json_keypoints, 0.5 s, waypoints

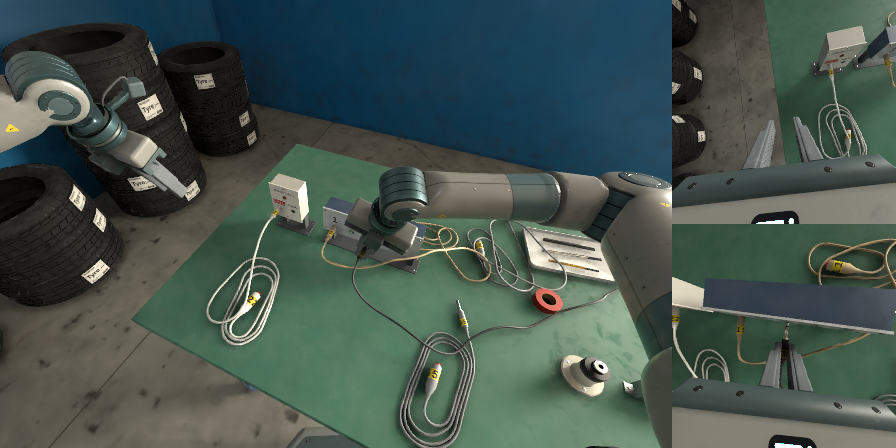R 536 -75 97, 26 15 -95, -41 -87 -26, 11. L 609 337 244, 33 -9 -94, -43 -90 -7, 34. Base. Camera 134 -1 652, 66 -2 -75, -3 -100 0
{"right": {"points": [504.3, -93.7, 211.2, 542.6, -61.5, 101.0, 529.6, -89.1, 92.9]}, "left": {"points": [569.3, 347.9, 356.7, 597.6, 312.8, 242.2, 620.9, 361.9, 245.9]}, "base": [0.0, 0.0, 0.000]}

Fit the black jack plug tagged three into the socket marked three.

{"right": {"points": [516.9, -99.2, 211.3, 552.9, -71.8, 99.7, 544.6, -89.5, 94.5]}, "left": {"points": [569.3, 348.0, 356.7, 597.6, 312.9, 242.2, 620.9, 362.0, 245.9]}, "base": [0.1, 0.0, 0.000]}
